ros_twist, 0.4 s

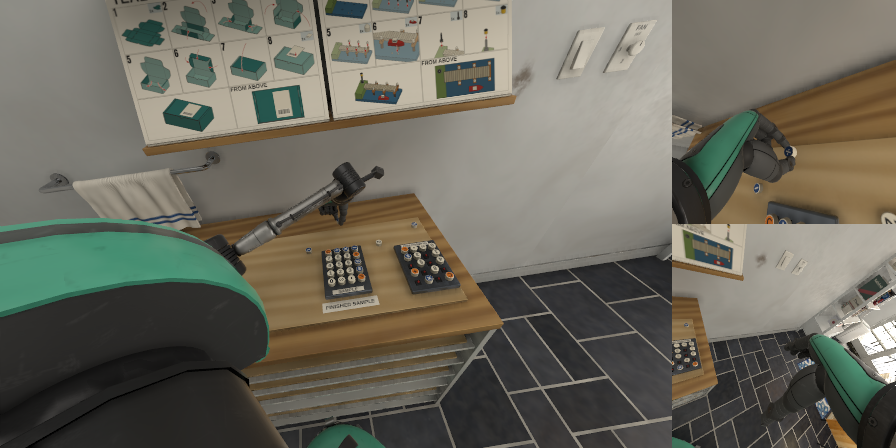R 482 -72 1281, 0 0 -100, 100 0 0, 96, tips 15 -12 123, 21 106 124, 4 106 125, -13 107 122, -28 104 102. L 512 467 825, 1 1 -100, -27 -96 -1, 6, tips 15 -32 124, 16 -60 125, 7 -45 63, -10 -42 56, -22 -42 51. Base. Head 43 34. Camera 130 60 1282, 51 56 -65, 67 -73 -10

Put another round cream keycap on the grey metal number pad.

right_twist: {linear: {x: 0.000, y: 0.000, z: 0.000}, angular: {x: 0.00, y: 0.00, z: 0.00}}
right_gripper: {position: 0.096}
right_thumb: {thumb_x: 0.000, thumb_y: 0.000, thumb_z: 0.000}
right_index: {index_x: 0.000, index_y: 0.000, index_z: 0.000}
right_middle: {middle_x: 0.000, middle_y: 0.000, middle_z: 0.000}
right_ring: {ring_x: 0.000, ring_y: 0.000, ring_z: 0.000}
right_little: {little_x: 0.000, little_y: 0.000, little_z: 0.000}
left_twist: {linear: {x: 0.044, y: -0.281, z: -0.001}, angular: {x: -0.01, y: 0.00, z: 0.28}}
left_gripper: {position: 0.000}
left_thumb: {thumb_x: 0.000, thumb_y: 0.000, thumb_z: 0.000}
left_index: {index_x: 0.000, index_y: 0.000, index_z: 0.000}
left_middle: {middle_x: 0.000, middle_y: 0.000, middle_z: 0.000}
left_ring: {ring_x: 0.000, ring_y: 0.000, ring_z: 0.000}
left_little: {little_x: 0.000, little_y: 0.000, little_z: 0.000}
cmd_vel: {linear: {x: 0.000, y: 0.000}, angular: {z: 0.000}}
head: {pan: 0.00, tilt: 0.00}
